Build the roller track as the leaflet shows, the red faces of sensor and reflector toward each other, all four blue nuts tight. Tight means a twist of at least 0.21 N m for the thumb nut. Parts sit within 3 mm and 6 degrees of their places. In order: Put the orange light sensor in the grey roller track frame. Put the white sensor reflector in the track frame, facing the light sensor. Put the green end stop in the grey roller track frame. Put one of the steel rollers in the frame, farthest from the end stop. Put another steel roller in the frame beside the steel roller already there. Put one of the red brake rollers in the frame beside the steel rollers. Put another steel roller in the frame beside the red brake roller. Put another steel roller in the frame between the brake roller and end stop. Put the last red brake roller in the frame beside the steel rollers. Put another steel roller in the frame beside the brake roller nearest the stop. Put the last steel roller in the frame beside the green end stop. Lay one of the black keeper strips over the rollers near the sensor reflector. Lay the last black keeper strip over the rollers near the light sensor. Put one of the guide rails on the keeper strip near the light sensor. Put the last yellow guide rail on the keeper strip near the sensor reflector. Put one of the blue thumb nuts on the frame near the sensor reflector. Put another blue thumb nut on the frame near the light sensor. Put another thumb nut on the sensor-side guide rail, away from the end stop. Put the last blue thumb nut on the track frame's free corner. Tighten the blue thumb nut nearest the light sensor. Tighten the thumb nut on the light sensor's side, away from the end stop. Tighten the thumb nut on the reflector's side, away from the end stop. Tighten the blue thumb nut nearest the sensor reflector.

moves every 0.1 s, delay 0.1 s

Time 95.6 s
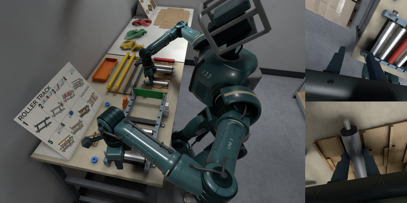C545 R503705501520598496519501598029e549634550 L472656334500600500501500600045e536614295

R500499500
R500490500
R500477499
R498463494
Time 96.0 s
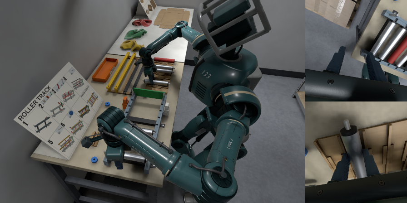C545 R503701501520598496518501598029e549633550 L472656334500600500501500600045e536614295

R496455486
R493454473500500500500
R491459461e467491487
R489470452
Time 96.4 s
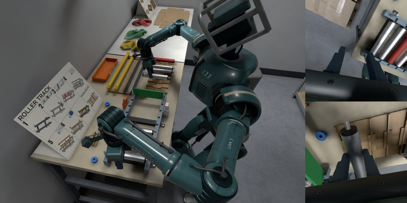C545 R501684493520598496519500598029e545631549 L472656334500600500501500600045e536614295

R487479446500501500500
R487485443
R487488442
R486489443
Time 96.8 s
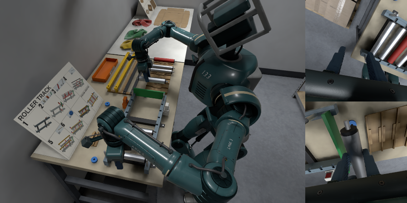C545 R495675467520598496519500598029e521629534 L472656334500600500501500600045e536615295

R486489442500501500500
R487489442
R487489442e469490451
R487490443
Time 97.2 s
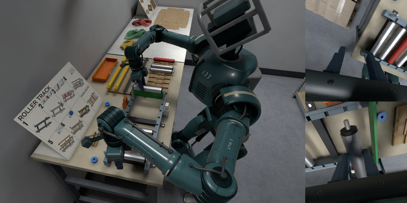C545 R489671442520598496520500598029e505626514 L472656334500600500501500600045e536615295

R487492444500501500500
R487501445
R487513447500501501500
R489529460
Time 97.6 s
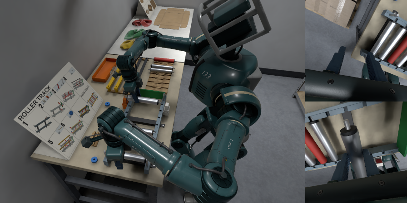C545 R483671419521598496521499598029e497625491 L472656334500600500501500600045e536615295

R492540473
R495539486
R498531495
R499521500
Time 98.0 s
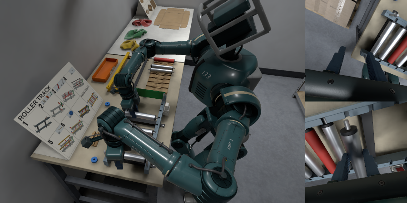C545 R481686410520598496522499598029e496632483 L472656334500600500501500600045e536615295

R499514501
R500508500
R500505500
hold
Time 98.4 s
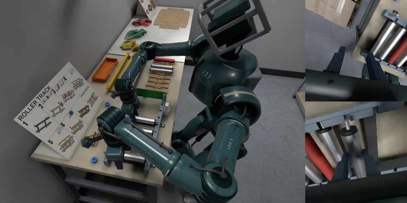C545 R481691410520598496522500598029e496634483 L472656334500600500501500600045e536615295

hold
hold
R500505501500499499500
R499510502
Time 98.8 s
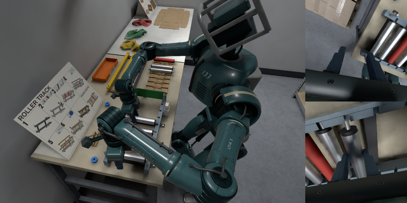C545 R481692411521598496521500598029e496635483 L472656334500600500501500600045e536615295

R499512501
R499510501
R500509500
R500508500
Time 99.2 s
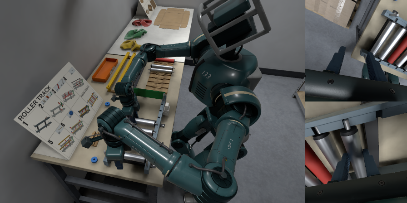C545 R481697411521598496521500598029e496637483 L472656334500600500501500600045e536615295

R500507500
R500504501
R500502501
hold
hold
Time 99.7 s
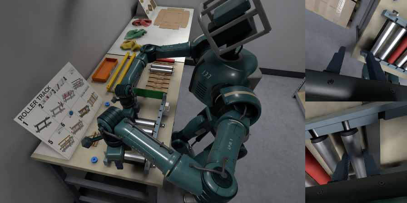C545 R481698411521598495521500598029e496638483 L472656334500600500501500600045e536615295

R500503501501500500515
R500503501501500500508
hold
hold
R500493499
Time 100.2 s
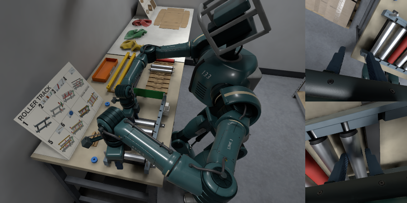C545 R481699411521598496521499598037e496639483 L472656334500600500501500600045e536615295

R500483499
R501469503
R502457509499500500500
R504455521499500499500
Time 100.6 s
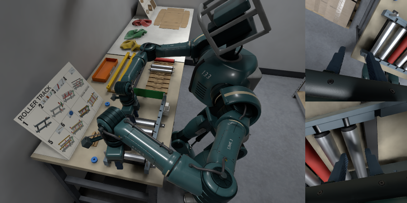C545 R481689412521598496521499598037e496632485 L472656334500600500501500600045e536615295

R508463538
R511477551500500498500
R512492557500500497500
R513501560500500497500
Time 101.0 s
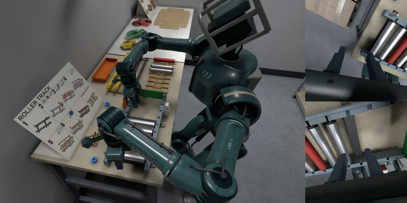C545 R484676426522598495521500598037e498628499 L472656334500600500501500600045e536615295

R513506561499500497500
R513507561
R513507562500499497500
R513506561500499497500
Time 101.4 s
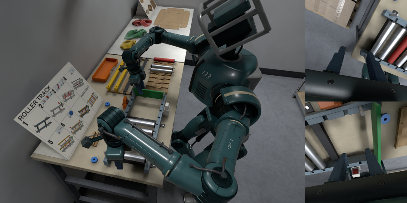C545 R490678455524597494521501598037e514630527 L472656334500600500501500600045e536615295

R513506561500500497500
R513506561
R512506561500500498500
R512506560500500498500
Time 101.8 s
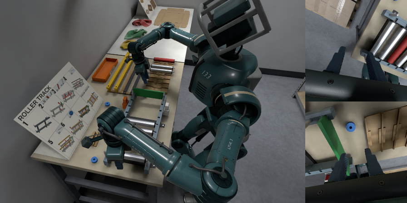C545 R496680481527596494521500598037e532631543 L472656334500600500501500600045e536615295

R513506560500500498500
R514506561500500498500
R513506561500500498500
R513506561500500498500
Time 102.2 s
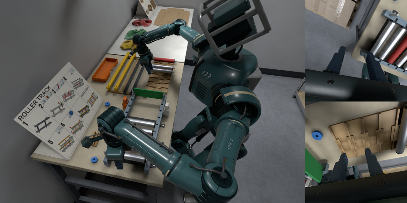C545 R501683507530595493521500598037e551630551 L472656334500600500501500600045e536615295

R513506560500499498500
R513506560500499498500
R512506559500500498500
R512506560500500498500
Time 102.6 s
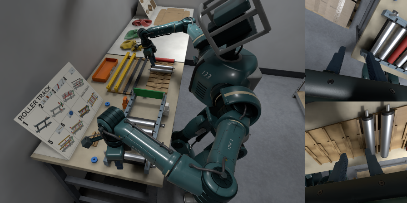C545 R506685530532594493520501598037e561629553 L472656334500600500501500600045e536615295

R513506561500500498500
R513506559501500498500
R512508555501500498500
R510510546
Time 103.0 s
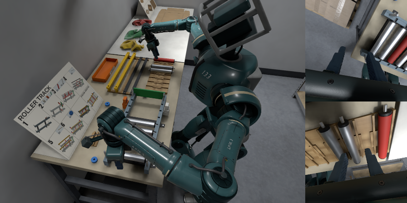C545 R512688559535593492521500598037e567628554 L472656334500600500501500600045e536615295

R507511534
R504511522500499499500
R501511511
R500509503501500500500
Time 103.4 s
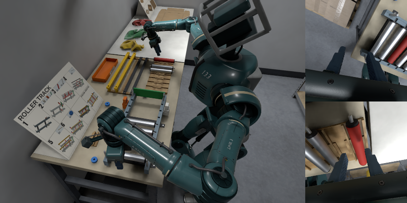C545 R515693572537593492520500598037e565629554 L472656334500600500501500600045e536615295

R500506500
R500504500
hold
hold
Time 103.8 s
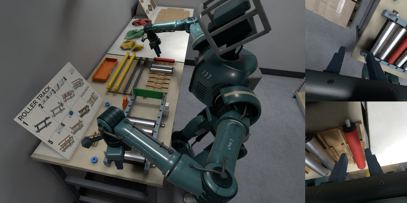C545 R515696573537593493520500598037e565630554 L472656334500600500501500600045e536615295

hold
hold
R502507499
R504515498499499501500
R505518498
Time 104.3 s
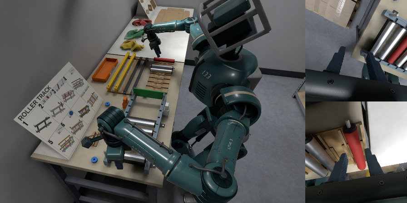C545 R516697573537593493520500598037e565630554 L472656334500600500501500600045e536615295

R506516499
R505512499
R503509499
R502506500
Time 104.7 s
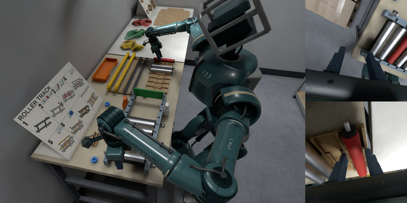C545 R518703572536593492520501598037e566630554 L472656334500600500501500600045e536615295

R501504500500500500481
hold
hold
hold
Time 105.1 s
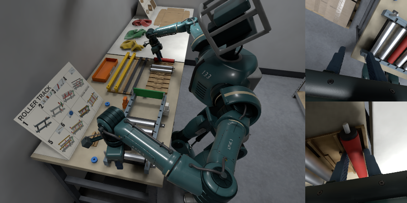C545 R518705572536593492520501598029e566630554 L472656334500600500501500600045e536615295

R500498499
R500489498
R499479494
R495474477
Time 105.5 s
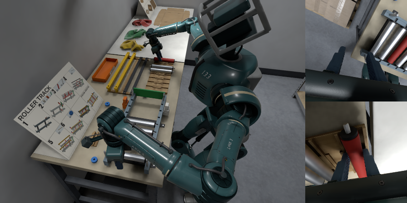C545 R518704571536593492519501598029e567630554 L472656335500600500501500600045e536615295

R490474459
R487479447
R486483442
R486485440
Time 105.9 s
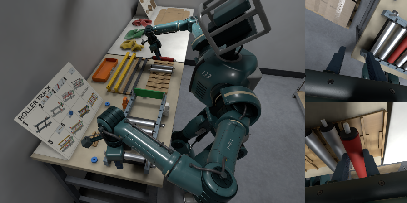C545 R514693553536593493519500598029e568628554 L472656334500600500501500600045e536615295

R485485439
R486486438
R485487438500501499500
R486487439e466504493
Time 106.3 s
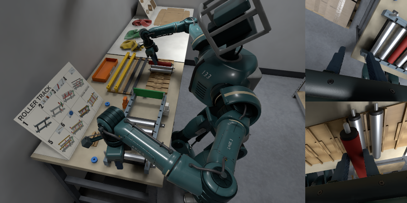C545 R508687527536593493520500598029e558631552 L472656334500600500501500600045e536615295

R486486440
R485486439
R485486438
R486486439
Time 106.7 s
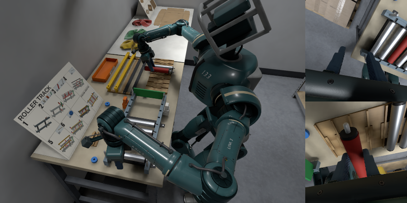C545 R502681501536593493520500598029e541633547 L472656334500600500501500600045e536615295

R487486440
R486486440e456498471
R486487440499501500500e458494468
R486486439e459488463
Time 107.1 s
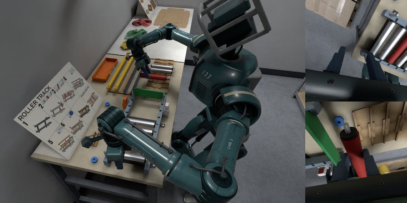C545 R496675475537593492520500598029e521633534 L472657334500600500501500600045e536615295

R486486440e461488458
R486486440500500501500e464489455
R487489440
R487494440
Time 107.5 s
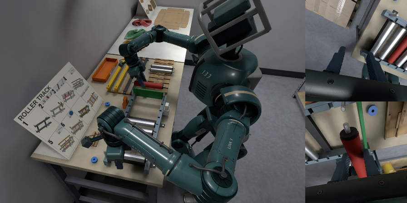C545 R491670453537593492521500598029e509629521 L472656334500600500501500600045e536615295

R487502441
R489521452500501500500
R491538464
R494541481
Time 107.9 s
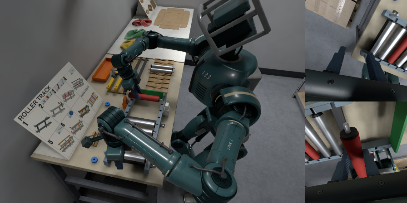C545 R485672428537593492521500598029e499629499 L472656334500600500501500600045e536615295

R497535492
R499525498
R499517500
R499510501
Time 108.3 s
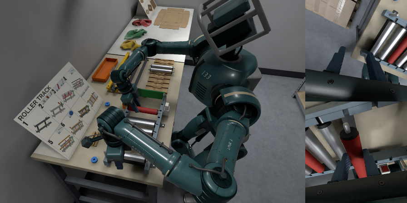C545 R484688422537593492522500598029e498637494 L472656334500600500501500600045e536615295

R500505501
R500502500
hold
hold
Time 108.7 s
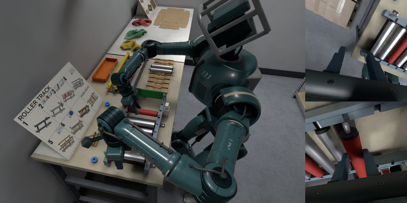C545 R484690423537593492522500598029e498638494 L472656334500600500501500600045e536615295

hold
R499505501500499500500
R498510502
R499512502
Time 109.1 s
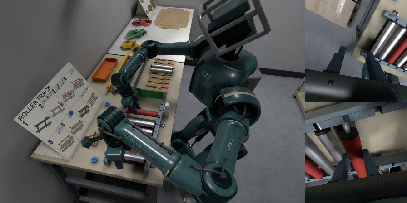C545 R483692423537593492521500598029e498638494 L472656334500600500501500600045e536615295

R499510501
R500510500
R500509500
R500507500
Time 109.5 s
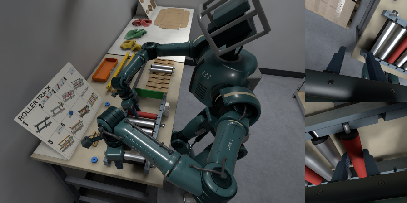C545 R483697423537593492521500598029e498641494 L472656334500600500501500600045e536615295

R500504500
R500502500
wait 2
R500501500500499500514
R500501500500499500508
hold
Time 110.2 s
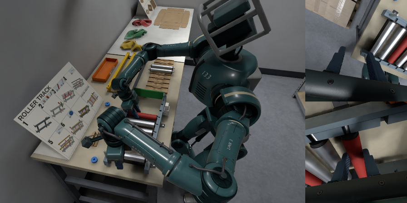C545 R483698423537592492521500598029e498641493 L472656334500600500501500600045e536615295

hold
hold
R500501500
R500495500
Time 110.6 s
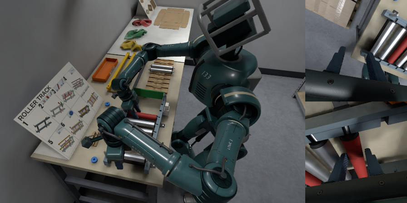C545 R483698423537592492521500598037e498642493 L472656334500600500501500600045e536615295

R500484500
R501471502
R502460507
R504458519
